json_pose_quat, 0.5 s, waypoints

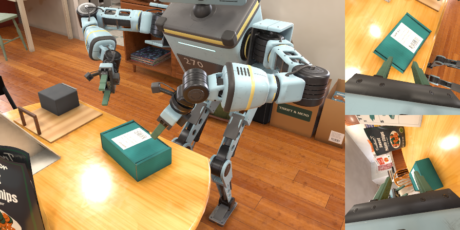R 532 -158 154, 78 59 -23, -18 -15 -97, 60. L 564 127 140, 9 -54 -84, -98 -20 2, 52. Base. Camera 1184 651 690, -68 -52 -52, -61 80 0
{"right": {"position": [0.532, -0.158, 0.154], "rotation": [0.555, -0.704, 0.345, -0.279], "gripper": 0.060}, "left": {"position": [0.564, 0.127, 0.140], "rotation": [0.186, 0.744, -0.605, 0.214], "gripper": 0.052}, "base": [0.000, 0.000, 0.000]}

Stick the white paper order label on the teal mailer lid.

{"left": {"position": [0.581, 0.183, 0.161], "rotation": [0.159, 0.778, -0.573, 0.201], "gripper": 0.060}}
